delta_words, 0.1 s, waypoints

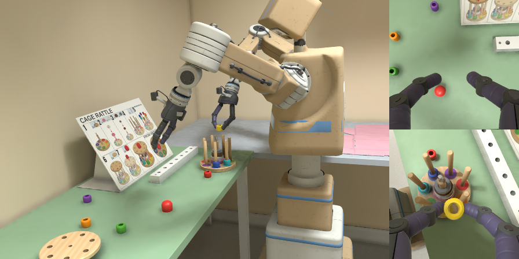R 80 340 1398, -37 85 -38, -72 -1 70, 22, tips 0 -20 146, 0 19 146. L -129 294 1044, -46 87 19, 38 0 92, 32, tips 0 25 146, 0 -24 147. Base. Camera 495, -2 24 97, 100 7 0

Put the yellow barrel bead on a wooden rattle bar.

R right 10 down 14 near 12 ccw 1 close 14t500509497i500488496 L away 1 tipaway 0 open 1t500500500i500500500 B500500500
